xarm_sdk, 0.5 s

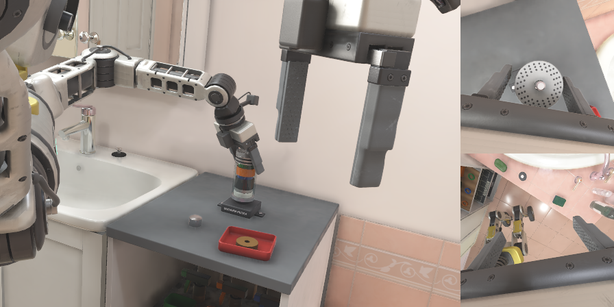R 310 -347 364, 0 0 -100, 0 -100 0, 110. L 569 331 126, 49 10 -87, 21 -98 0, 80. Base. Camera 96 -659 453, 38 89 -27, 93 -36 11
right.set_servo_cartesian([310.0, -347.4, 363.5, 180.0, 0.0, 0.0])
right.set_gripper_position(850)
left.set_servo_cartesian([568.7, 330.6, 126.4, 180.0, -30.1, 12.1])
left.set_gripper_position(616)
base.move(0.0, 0.0, 0.0)

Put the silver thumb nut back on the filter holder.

right.set_servo_cartesian([310.0, -347.4, 363.6, 180.0, 0.0, 0.0])
left.set_servo_cartesian([548.2, 327.1, 160.3, 180.2, -27.7, 16.8])
